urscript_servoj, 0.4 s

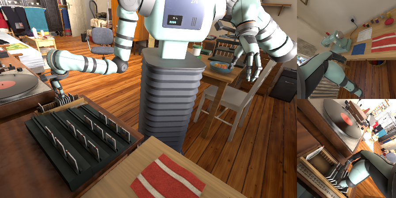R joints 0 5 53 108 22 -135 125, 149 -571 837, 4 7 -100, -73 -68 -8, 30, tips 13 10 104, 13 68 105, 5 38 53. L joints 49 40 -42 136 94 -147 131, 389 114 1060, 0 0 -100, -100 0 0, 81, tips 13 10 103, 18 -89 104, 3 -90 105. Torso joints 329. Base. Camera 807 -256 1217, -84 15 -52, 13 99 7
servoj([-0.0003, 0.0938, 0.9166, 1.8797, 0.3828, -2.3491, 2.1843]) # right
rq_move(159) # right
set_thumb([0.013, 0.010, 0.104]) # right
set_index([0.013, 0.068, 0.105]) # right
set_middle([0.005, 0.038, 0.053]) # right
servoj([0.8558, 0.6932, -0.7245, 2.3675, 1.6361, -2.5626, 2.2919]) # left
rq_move(0) # left
set_thumb([0.013, 0.010, 0.103]) # left
set_index([0.018, -0.089, 0.104]) # left
set_middle([0.003, -0.090, 0.105]) # left
set_torso([0.329])
set_base([0.000, 0.000, 0.0000])

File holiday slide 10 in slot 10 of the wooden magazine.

servoj([-0.0255, 0.0901, 0.8276, 1.8235, 0.2820, -2.2833, 2.2368]) # right
rq_move(206) # right
set_thumb([0.013, 0.019, 0.104]) # right
set_index([0.014, 0.061, 0.104]) # right
set_middle([0.005, 0.037, 0.054]) # right
set_base([0.000, 0.000, 0.0001])
